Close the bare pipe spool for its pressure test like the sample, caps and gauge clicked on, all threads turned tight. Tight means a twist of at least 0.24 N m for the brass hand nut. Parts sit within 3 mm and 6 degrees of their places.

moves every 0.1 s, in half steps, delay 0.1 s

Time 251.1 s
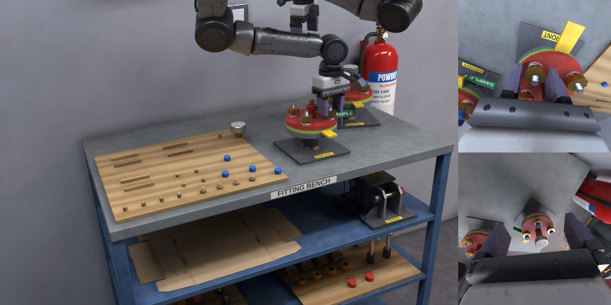C526 R560589654507599514561484578094e620564600 L566628568500600499415500447041e487562559

L500502500500396500500
L502500499502398499500
L500500500501396502500
L500500500501396502500
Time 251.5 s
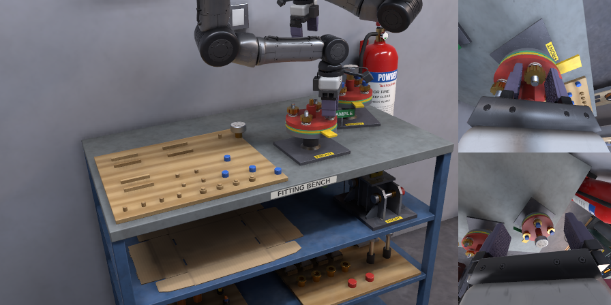C526 R560589654507599514561484578094e620564600 L566628568501600500477500403041e489568544

L500500500500398500500
L500500500500396500500
L500500500500396500500
L502500499502396499500e535504442
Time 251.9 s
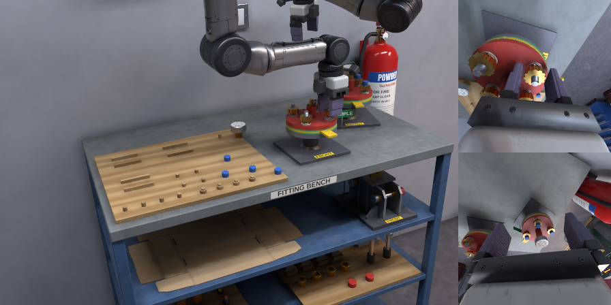C526 R560589654507599514561484578094e620564600 L566628568500600499553499415041e495571529

L502500499501398502500
L500500500501398502500
L502500499500398500500
L500500500500396500500
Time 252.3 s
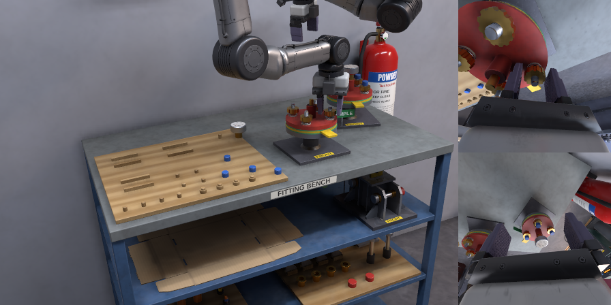C526 R560589654507599514561484578094e620564600 L566628568500600499595500468041e504571516

L500500500500396500500e552488453
L500500500503396501500
L501500502503396501500
L502498499500396500500e559476463
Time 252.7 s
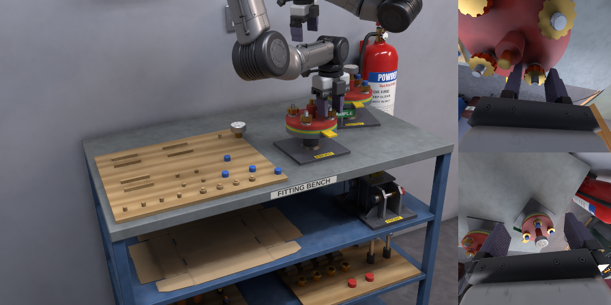C526 R560589654507599514561484578094e620564600 L566628568500600500585500553041e516569505

L500498500500398500500e537484479
L498500501500404500500e511496494
L498500501500440500500e498502501
L500500500500478500500
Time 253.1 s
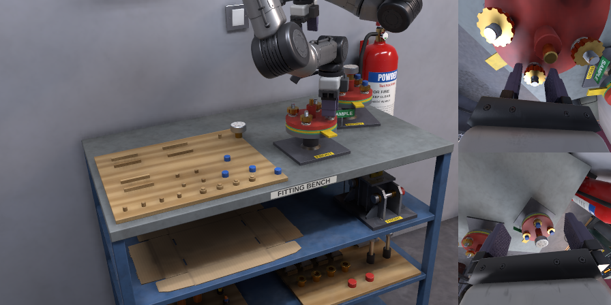C526 R560589654507599514561484578094e620564600 L566628568500600500525500597041e524565500

hold
L500500500500500500479
L500500500
hold
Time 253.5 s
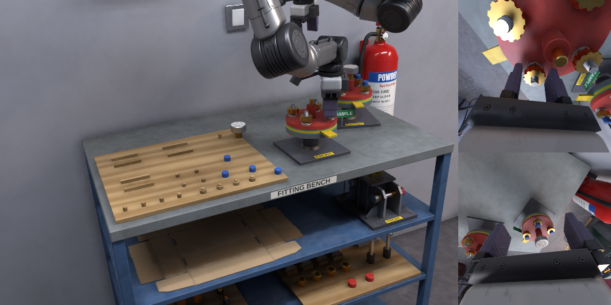C526 R560589654507599514561484578094e620564600 L566628568500600500515500599041e524565500

hold
hold
hold
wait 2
L500500500500544500500
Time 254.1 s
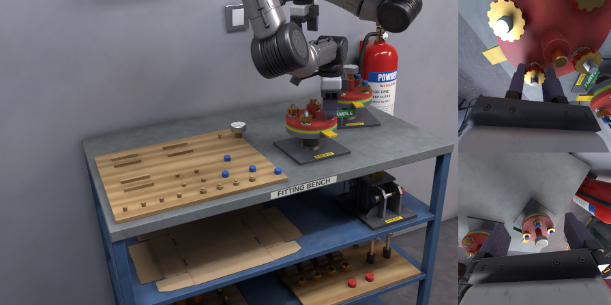C526 R560589654507599514561484578094e620564600 L566628568500600500515500599032e524565500

L500500500500588500500e446522533
L500500500500604500500
L502500499500606500500
L502500499500606500500e441516551
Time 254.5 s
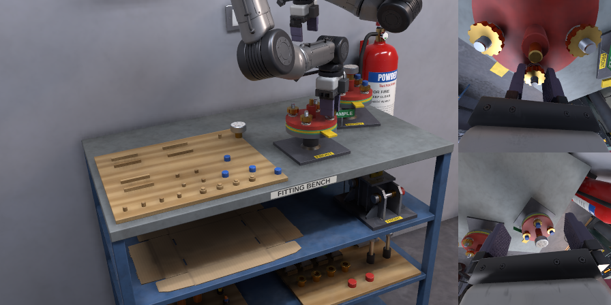C526 R560589654507599514561484578094e620564600 L566628568500600500562500579032e515569505

L502500499500604500500
L500500500500602500500
L500500500500602500500e450504559
L500500500500604500500
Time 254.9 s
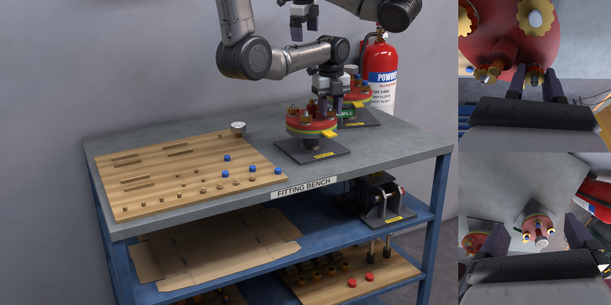C526 R560589654507599514561484578094e620564600 L566628568500600500599500511032e503571516

L500500500500604500500
L500500500500604500500
L499500498500604500500
L500500500500602500500e468486568
